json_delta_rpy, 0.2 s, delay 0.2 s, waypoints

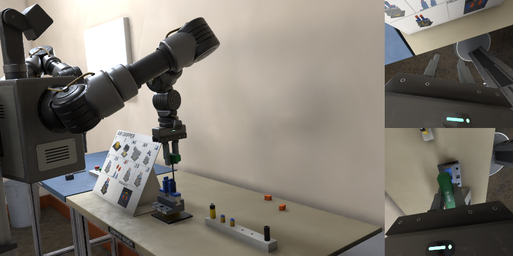R 447 -214 206, 0 0 -100, -97 22 0, 21. L 370 183 227, 0 0 -100, -71 -70 0, 44. Base. Camera -523 -1140 500, 76 64 -14, 64 -77 -7

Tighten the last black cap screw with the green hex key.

{"right": {"position": {"x": 3.4, "y": -3.2, "z": -1.2}, "rotation": {"roll": 0.1, "pitch": 0.1, "yaw": -59.4}, "grip": 0.00}, "left": {"position": {"x": 0.1, "y": -0.2, "z": 0.1}, "rotation": {"roll": 0.1, "pitch": -0.3, "yaw": -0.3}}}
